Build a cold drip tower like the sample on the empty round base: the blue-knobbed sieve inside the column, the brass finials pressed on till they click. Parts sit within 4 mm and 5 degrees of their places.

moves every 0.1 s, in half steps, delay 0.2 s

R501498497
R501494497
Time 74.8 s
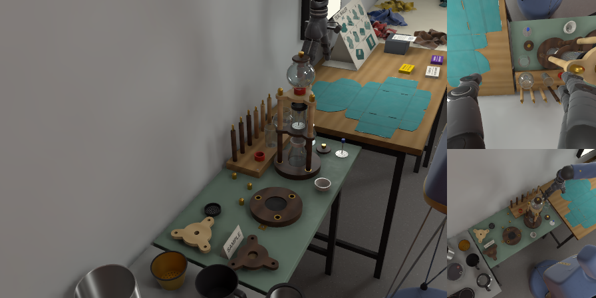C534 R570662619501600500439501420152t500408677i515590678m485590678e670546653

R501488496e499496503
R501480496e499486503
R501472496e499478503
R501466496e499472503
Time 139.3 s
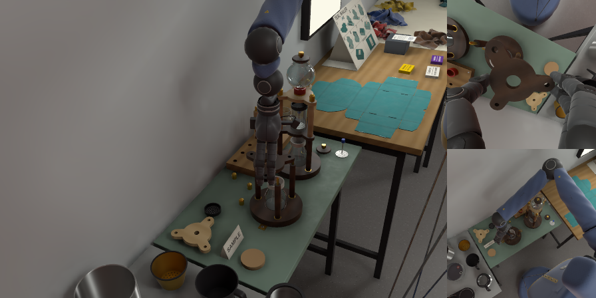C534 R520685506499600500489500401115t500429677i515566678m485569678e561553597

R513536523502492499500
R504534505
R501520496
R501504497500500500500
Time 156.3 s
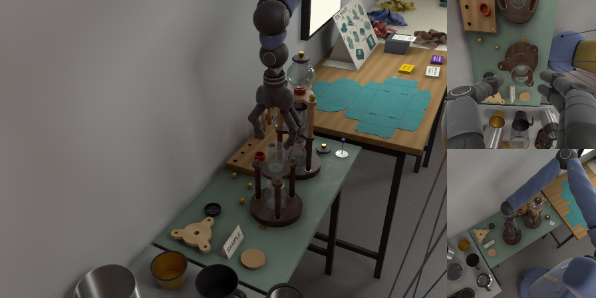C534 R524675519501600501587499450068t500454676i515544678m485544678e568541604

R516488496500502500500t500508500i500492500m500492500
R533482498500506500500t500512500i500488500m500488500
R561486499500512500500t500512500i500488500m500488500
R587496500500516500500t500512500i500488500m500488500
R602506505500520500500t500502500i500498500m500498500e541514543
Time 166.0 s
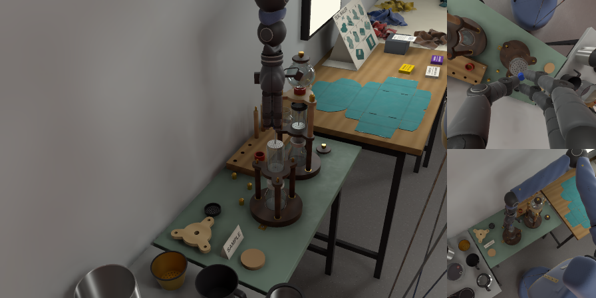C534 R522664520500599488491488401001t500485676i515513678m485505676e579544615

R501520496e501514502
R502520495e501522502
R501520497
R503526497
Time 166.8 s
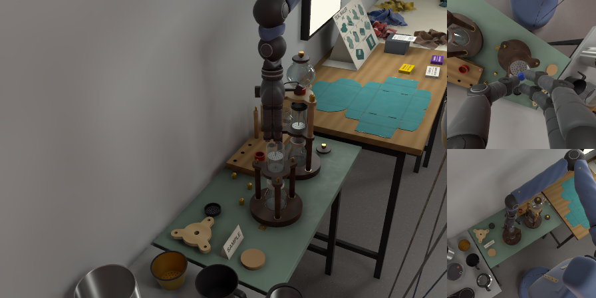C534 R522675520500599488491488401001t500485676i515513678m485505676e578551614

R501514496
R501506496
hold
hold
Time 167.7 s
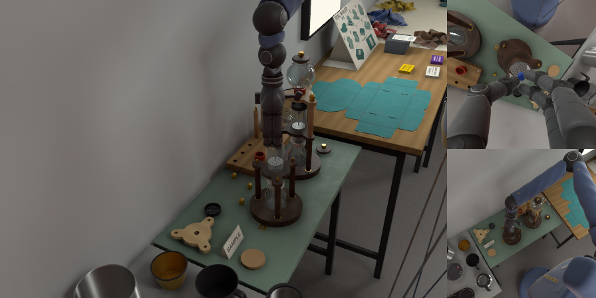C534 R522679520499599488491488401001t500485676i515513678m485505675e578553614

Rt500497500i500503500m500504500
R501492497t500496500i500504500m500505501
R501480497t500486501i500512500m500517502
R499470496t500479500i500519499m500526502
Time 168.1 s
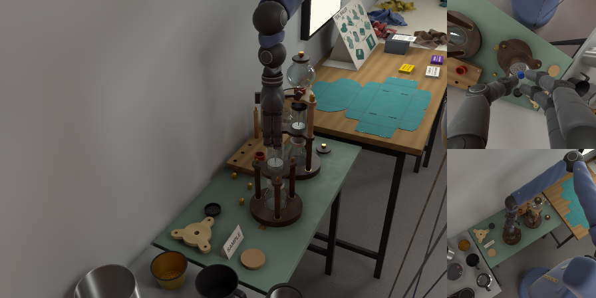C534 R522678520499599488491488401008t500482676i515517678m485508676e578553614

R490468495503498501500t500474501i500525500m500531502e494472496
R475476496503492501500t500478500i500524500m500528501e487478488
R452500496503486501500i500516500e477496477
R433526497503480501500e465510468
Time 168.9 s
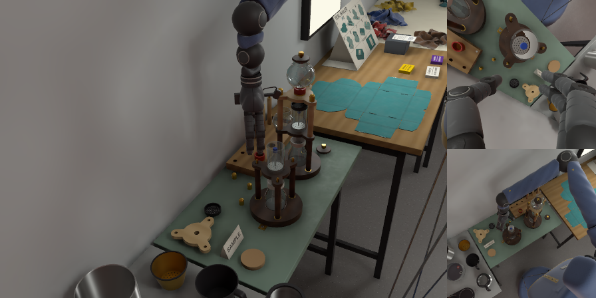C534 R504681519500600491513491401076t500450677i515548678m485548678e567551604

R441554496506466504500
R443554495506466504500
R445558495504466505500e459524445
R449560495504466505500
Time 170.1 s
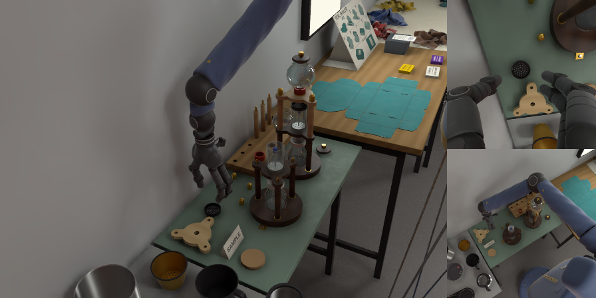C534 R471726518501600500576499435076t500450677i515549678m485549678e544573566

R504518499501500502500
hold
R501498497
hold
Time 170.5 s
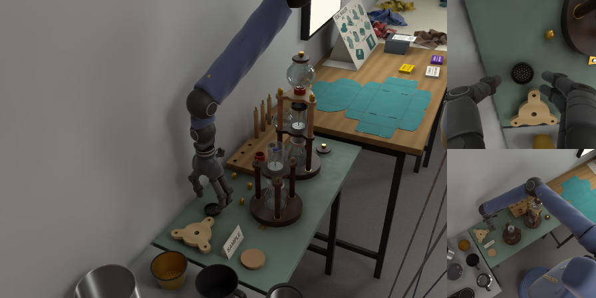C534 R471731518500600500577500436076t500450677i515549678m485549678e544577565

hold
hold
R501506497t500505500i500495500m500495500
R500518500
R502530499502500499500t500505500i500495500m500495500
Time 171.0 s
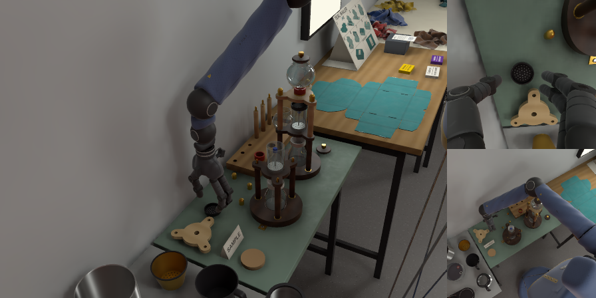C534 R471732518500600500577500436076t500450677i515549678m485549678e544577564

R502538499t500505500i500495500m500495500
R501536497t500505500i500495500m500495500
R500524500t500505500i500495500m500495500e505534492
R502510499t500505500i500495500m500495500e505526496
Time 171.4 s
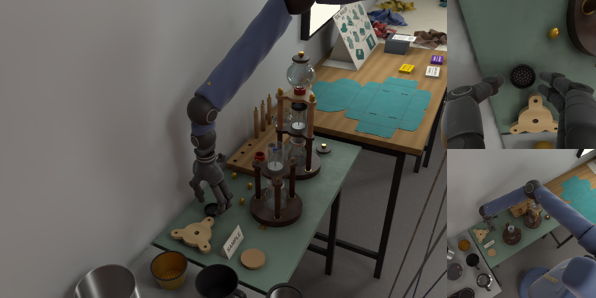C534 R471739518501600501577500436064t500456677i515543678m485543678e544584561

Rt500505500i500495500m500495500
Rt500505500i500495500m500495500
Rt500505500i500495500m500495500
Rt500501500i500499500m500495500
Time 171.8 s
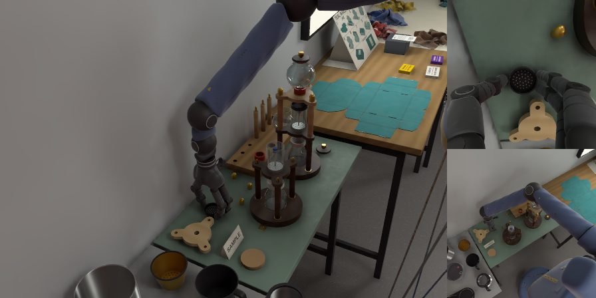C534 R471742519500600501577500436052t500462677i515536678m485537678e545586561

Rt500504499i500498499m500498499
Rt500508498i500495499m500495499
R501496497t500511497i500492498m500493498
R501480497e502504506
R501460497i500491498m500492498
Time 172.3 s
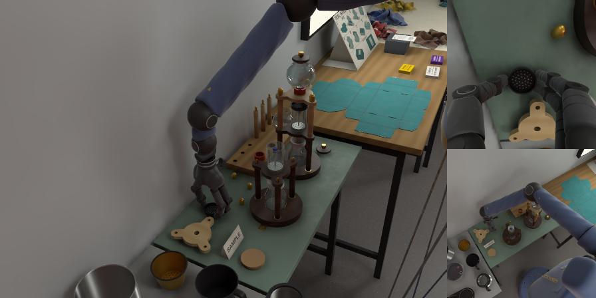C534 R471741519500600501577500436049t500464676i515535678m485535678e545586561

R506436500t500510498
R509414497
R518402498
R525394497
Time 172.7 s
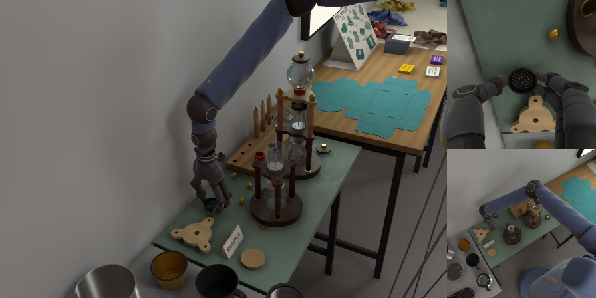C534 R472731519500600501577501436048t500464676i515535678m485535678e546578568

R533394498e511430541
R540396498e515428541
R546402498e519430540
R552406498
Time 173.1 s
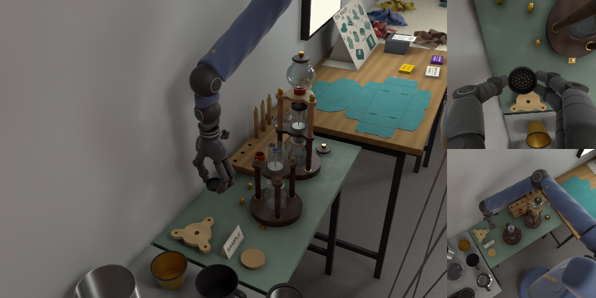C534 R478709519499600501577501436048t500464676i515535678m485535678e549562579

R559406498
R566412499
R570416498
R573420497e535446543
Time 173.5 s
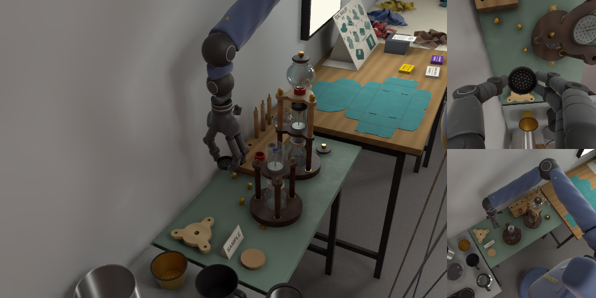C534 R491686519499600501577501436048t500464676i515535678m485535678e555547589

R580426498e536450540
R587434498e538456541
R590448497e538466539
R591464499e538476539
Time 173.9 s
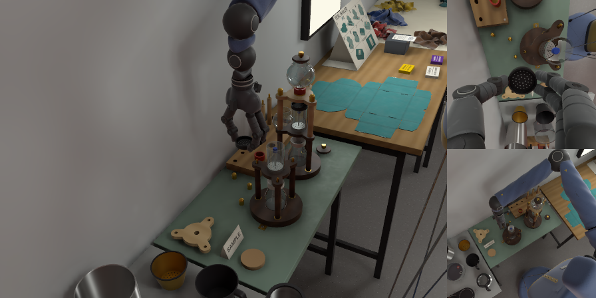C534 R506672519499600501577501436048t500464676i515535678m485535678e564536599

R572496499e525502529
R548526497499500498500e513524519
R524540496e503532509
R508538497e496530499
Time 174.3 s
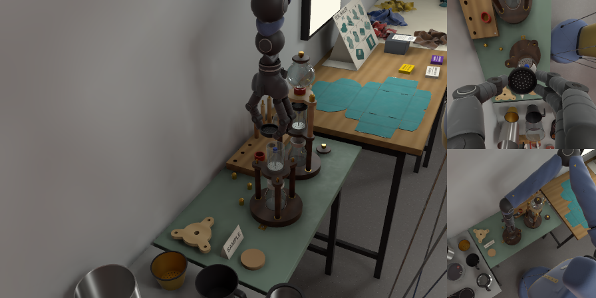C534 R522668520499600501577501436048t500464676i515535678m485535678e569535604

R501522497
R501504496499500498500
hold
R503496497
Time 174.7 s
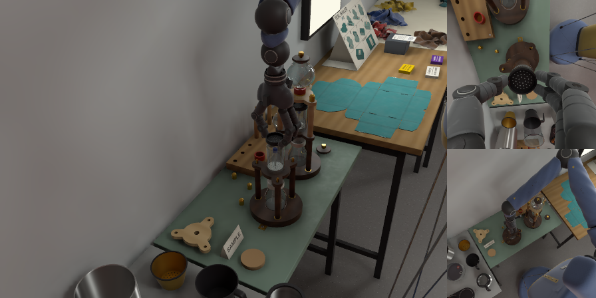C534 R524675520500600500577500436048t500464676i515535678m485535678e568539604

hold
hold
R499504498
R499510498499500498500
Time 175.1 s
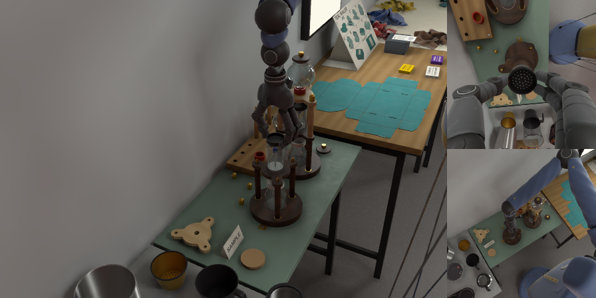C534 R524674520501600500577500436048t500464676i515535678m485535678e569539604

R499514498
R499514498499500498500
R501514497
R501512496
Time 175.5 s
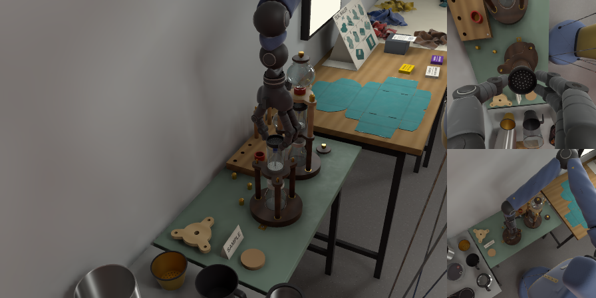C534 R524677520502600500577498436048t500464676i515535678m485535678e568541604

R501506496
hold
hold
Rt500507498i500494499m500495499
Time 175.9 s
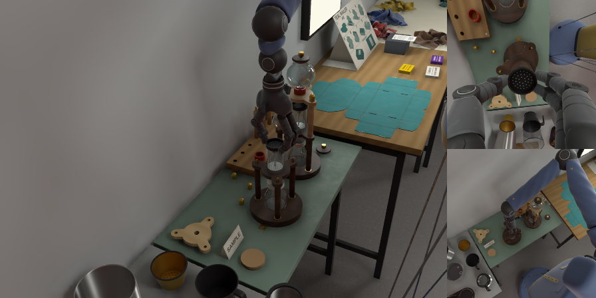C534 R524679520502600499577498436048t500464676i515535678m485535678e568542604

Rt500503500i500498500m500498500
R501498497t500499500i500501500m500501500
Rt500498500i500502500m500502500
R503498497t500497500i500503500m500503500
R503494497t500496500i500504500m500504500
R501482497t500491500i500509500m500509500
R501472497i500507500
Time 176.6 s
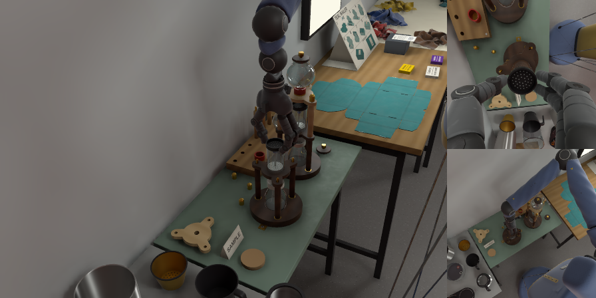C534 R524679520502600499577498436055t500461677i515538678m485538678e568542604

R501466497
R499468498t500498500i500502500m500502500
R499480498
hold
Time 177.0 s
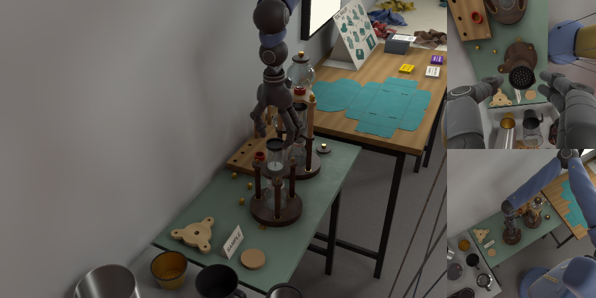C534 R524673520502600499577498436069t500453676i515545678m485545678e569538605

hold
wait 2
R502498495
hold
hold
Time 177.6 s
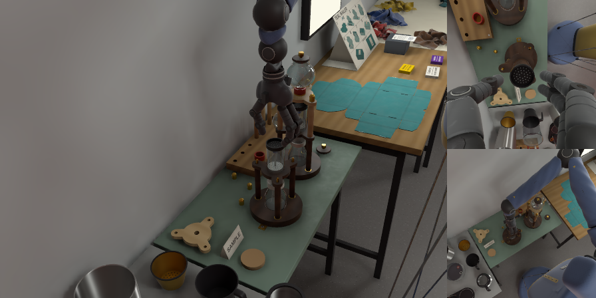C534 R524672520502600499577498436069t500453676i515545678m485545678e569538605

hold
R496488506500502500500t500508500i500492500m500492500
R488480519500504500500t500512500i500488500m500488500e516484515
R473478544499508503500t500512500i500488500m500488500e525484521
R458482566499514503500t500511500i500489500m500488500e536492534
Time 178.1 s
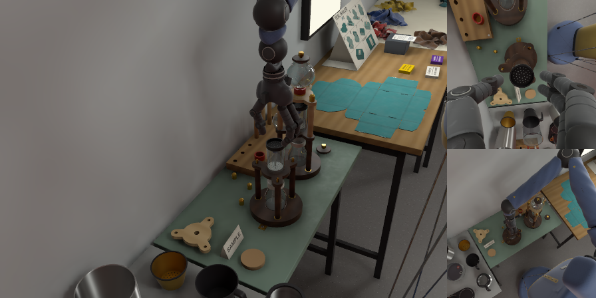C534 R523671521502600499576498435063t500457677i515542678m485542678e570536606

R454492583499518503500t500503500i500498500m500498500e539500537
R454500589501520502500t500502500i500498500m500498500e536506534
R456502590501522504500t500502500i500498500m500499500e535506532
R461506593499526504500t500506498i500495499m500495499
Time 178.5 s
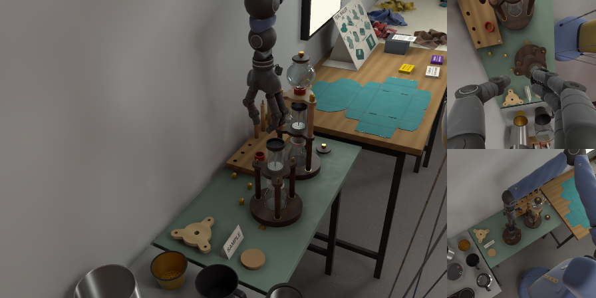C534 R515669537501600498569498427041t500468677i515531678m485531678e578535613

R470508592499526504500t500501500i500499500m500499500
R475512594499526504500t500504499i500497499m500497499
R481514599499528504500t500499501i500500501m500499501
R489514598499530504500t500502500i500498500m500498500e544518533
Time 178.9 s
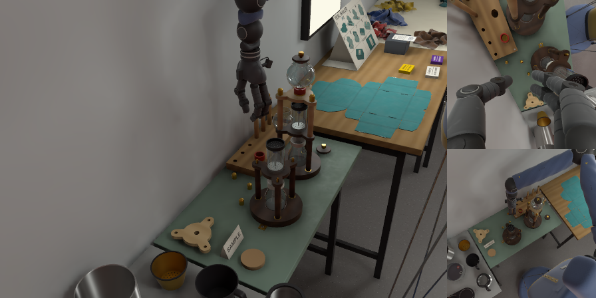C534 R507671557498600498554499416035t500471676i515529678m485529678e587538621

R497516597499528504500t500499501i500501501m500501501e546514532
R501520597499528504500i500500501m500501500
R510522597499528503500i500501500m500501500
R515522594499526503500i500499500
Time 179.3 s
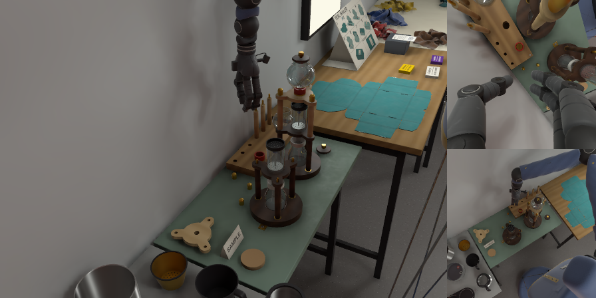C534 R504675580495600497534499406034t500471676i515528678m485528678e597542628

R520524595499524504500e554524531
R526528595499524504500e556522531
R530530589497522503500e549524525
R531534585499518503500
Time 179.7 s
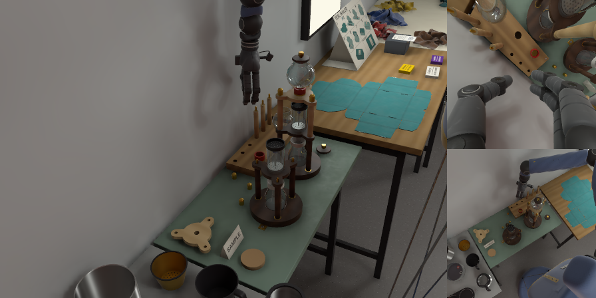C534 R508681601492600496515498401035t500471677i515528678m485528678e609546635

R525538568499514503500
R520542550501512502500
R511538524i500501500
R504530505
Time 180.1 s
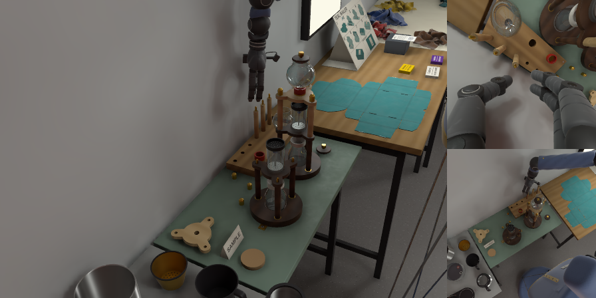C534 R514690619491599495502496400035t500471677i515527678m485528678e617552639

R501516497500500500500
hold
R501496497
hold
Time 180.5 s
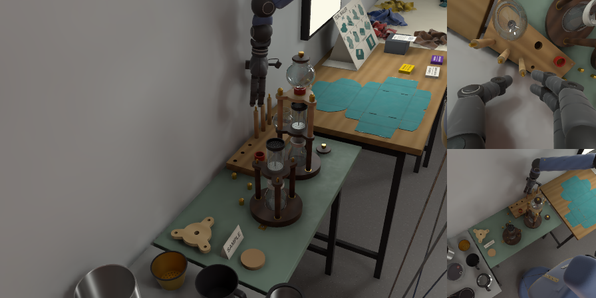C534 R514696621490599496501496400035t500471677i515528678m485528678e617555638

hold
hold
R499496496
hold
hold
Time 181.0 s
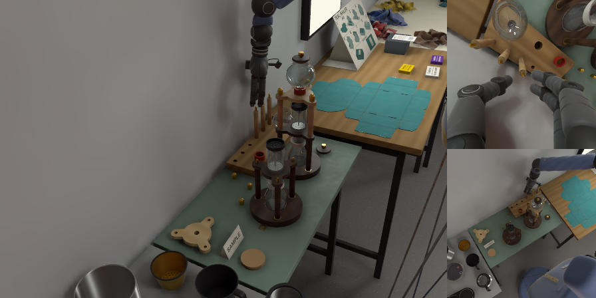C534 R514696621490599496501496400035t500471677i515528678m485528678e617555638

hold
R501510497t500505500i500494500m500495500
R501526497
R501542496t500505500
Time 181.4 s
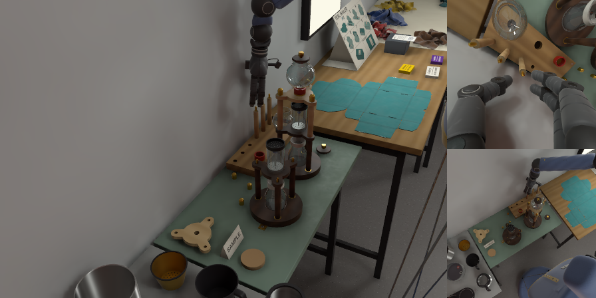C534 R514696621490599496501496400034t500472677i515528678m485528678e617556638

R501550496t500505500i500494500m500495500e484532491
R501544497t500505500i500494500m500495500e486528492
R503532497t500505500i500494500m500495500e489520493
R503514497t500505500i500494500m500495500e494512496
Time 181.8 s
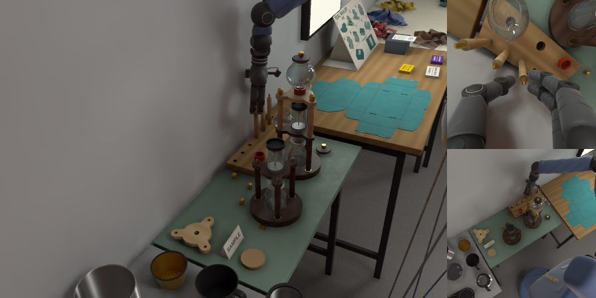C534 R514707621491599496501496400020t500478677i515520678m485522678e614561637

Rt500505500i500494500m500495500e495510498
R501496497t500505500i500494500m500495500
Rt500505500i500494500m500495500
Rt500502499i500498499m500499499
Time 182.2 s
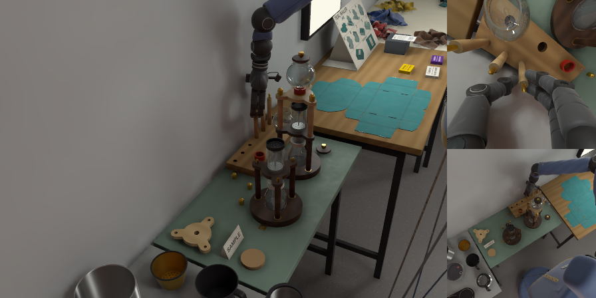C534 R514709621490599496501496400009t500483677i515514679m485516678e614562637

R499496498t500504498i500497498m500497499
R501484497t500507496i500495497m500495497
R501468496t500508496
R498454494t500508497i500494498m500493498
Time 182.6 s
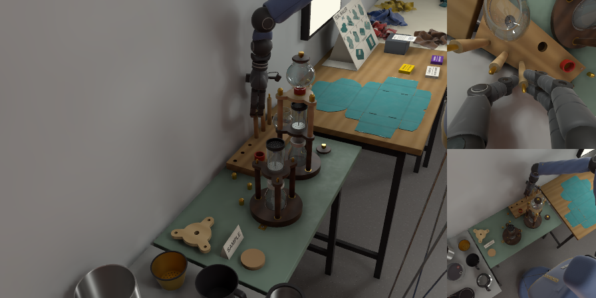C534 R514708621490599496501496400007t500485677i515512678m485516678e614562637

R495448485i500495498
R483444464m500493498
R468440441500502500500
R460440425
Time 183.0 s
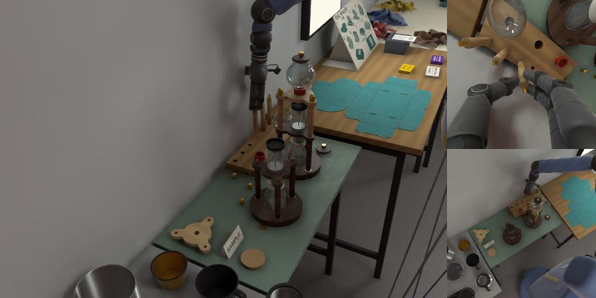C534 R512698618490599496501496400005t500486676i515511678m485516678e615557637

R460444419501502497500
R463446416501502497500e445472473
R466448412499502498500e447470472
R471452408499502498500e452478475
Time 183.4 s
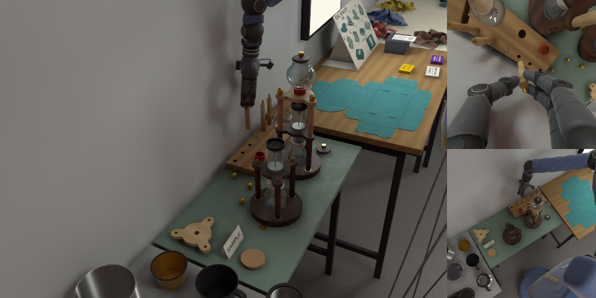C534 R504686601491599497499497400005t500486676i515511678m485516678e606551633

R477452406499504498500e457486475
R485454406e459484475
R488456404499502498500
R494454402499504498500
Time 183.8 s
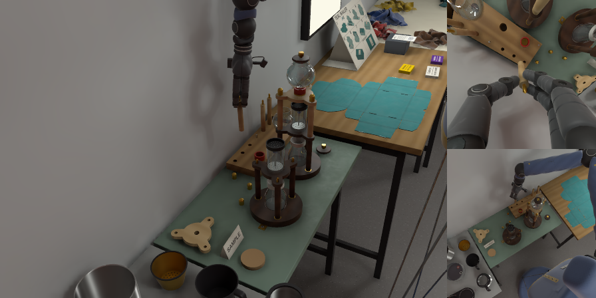C534 R498675579491600497496496400005t500486676i515511678m485516678e596546628

R504458401
R513462402499502498500
R521464401499502498500e467484474
R526466403499502498500
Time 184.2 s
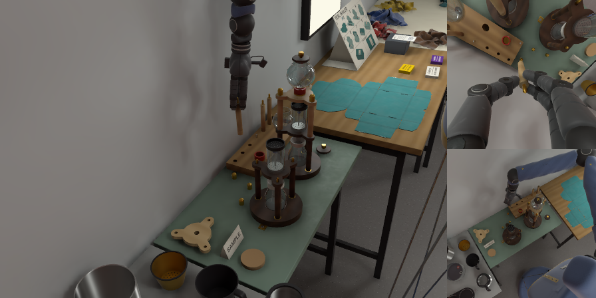C534 R499668561492600497494496400005t500486676i515511678m485516678e589543622

R531470404499502498500
R537476403499502498500
R539486409499502498500
R532500429e476504481
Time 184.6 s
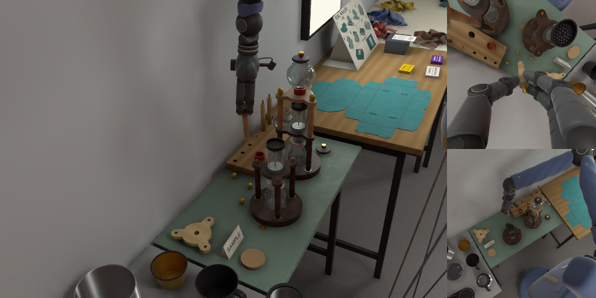C534 R505662540492600497493497400005t500486676i515511678m485516678e582540617

R525514451
R514524474i500497499m500492497
R505530492
R501518497
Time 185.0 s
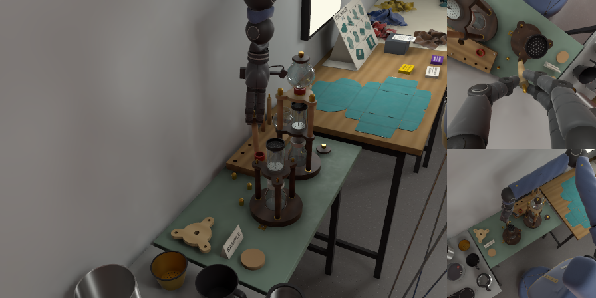C534 R510664529493600497492496400005t500486676i515511678m485516678e577542613

hold
hold
hold
R501502497499502503500
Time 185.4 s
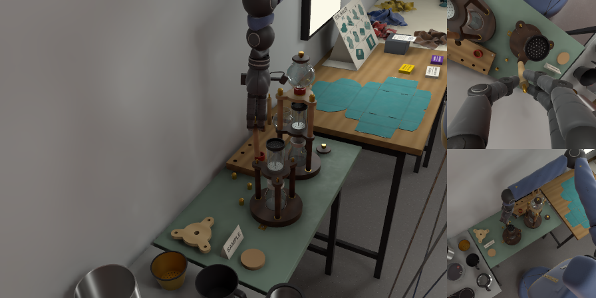C534 R511667529493600497492496400005t500486676i515511678m485516678e577544613

R503508497498502505500
R503512497498500505500
R505514496
R503518497499500503500
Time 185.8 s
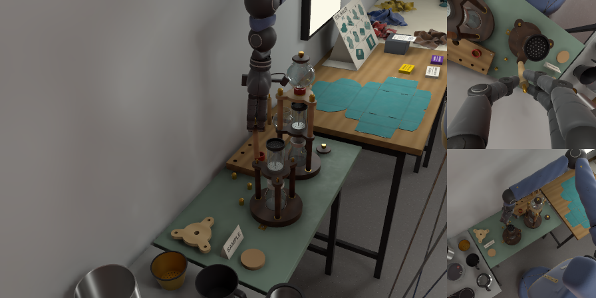C534 R511669529490599495491494401005t500486676i515511678m485516678e579546615

R501518496
R501516497
R501514497
R501508497
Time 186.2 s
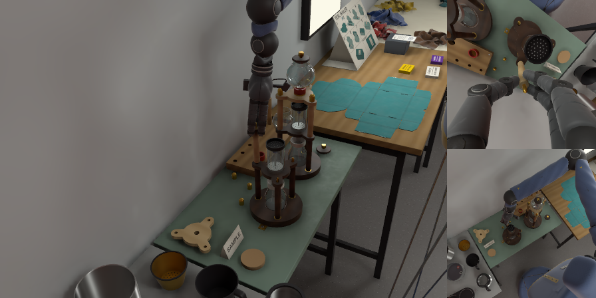C534 R511673529489599495492494401005t500486676i515511678m485516678e579549615

hold
hold
hold
Rt500504498i500498499m500495498
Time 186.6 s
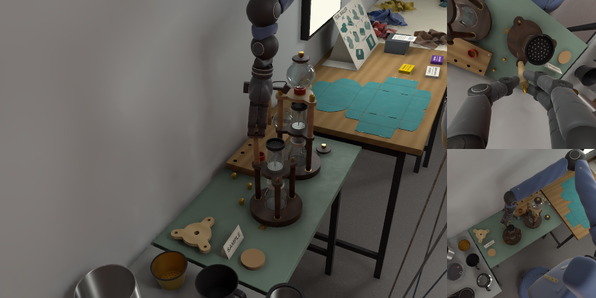C534 R511674529489599495492494401005t500486676i515511678m485515678e579550615

R501498497t500501500i500499500m500499500
Rt500499500i500501500m500501500
Rt500498500i500503500m500503500
R501496497t500496500i500504500m500504500
R501492497t500493500i500509500m500506500
R501480496t500487500i500516500m500512500e499486498
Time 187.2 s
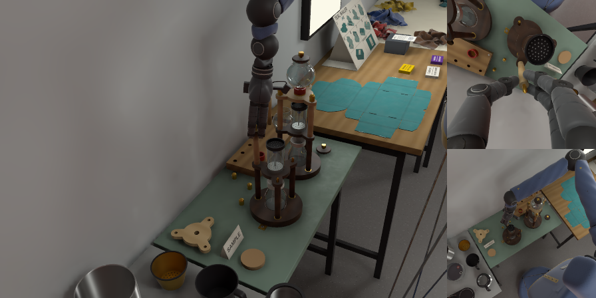C534 R511674529489599495491494401009t500484676i515513678m485518678e579550615

R501464496t500490500i500513500m500508500e503474501
R501448497i500508500
R502442499
R498450513500502500500t500499500
